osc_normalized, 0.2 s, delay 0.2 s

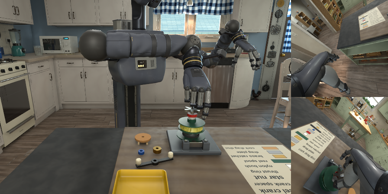R 578 -76 128, 0 0 -100, 87 -49 0, 42, tips 16 9 118, 15 87 121, 6 43 74, -10 40 66, -21 39 60. L 378 426 211, 0 0 -100, -100 0 0, 96, tips 15 12 123, 21 -106 124, 4 -106 125, -13 -107 122, -28 -104 102. Base. Camera 989 -514 344, -83 49 -28, 51 86 0

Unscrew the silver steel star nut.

[0.000, 0.004, -0.001, 0.000, 0.000, 0.000, 0.07, 0.000, 0.000, 0.000, 0.000, 0.000, 0.000, 0.000, 0.000, 0.000, 0.000, 0.000, 0.000, 0.000, 0.000, 0.000, 0.000, 0.000, 0.000, 0.000, 0.000, 0.000, -1.00, 0.000, 0.000, 0.000, 0.000, 0.000, 0.000, 0.000, 0.000, 0.000, 0.000, 0.000, 0.000, 0.000, 0.000, 0.000, 0.000, 0.000, 0.000]
